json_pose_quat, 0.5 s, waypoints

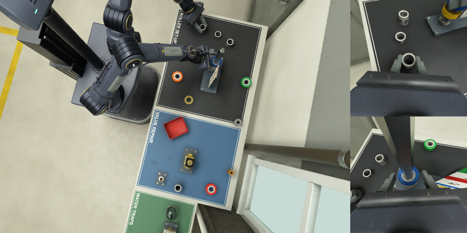R 562 147 92, 67 23 -70, 32 -95 0, 72. L 460 339 39, 65 -28 -71, -40 -92 -1, 34. Base. Camera 451 -285 1252, -2 9 -100, 97 23 0
{"right": {"position": [0.562, 0.147, 0.092], "rotation": [0.061, -0.911, -0.151, -0.380], "gripper": 0.072}, "left": {"position": [0.460, 0.339, 0.039], "rotation": [0.075, 0.905, -0.191, 0.372], "gripper": 0.034}, "base": [0.000, 0.000, 0.000]}

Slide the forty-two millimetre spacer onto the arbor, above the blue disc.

{"right": {"position": [0.515, 0.084, 0.113], "rotation": [0.039, -0.917, -0.101, -0.383], "gripper": 0.078}, "left": {"position": [0.476, 0.310, 0.128], "rotation": [0.079, 0.905, -0.190, 0.373], "gripper": 0.029}}
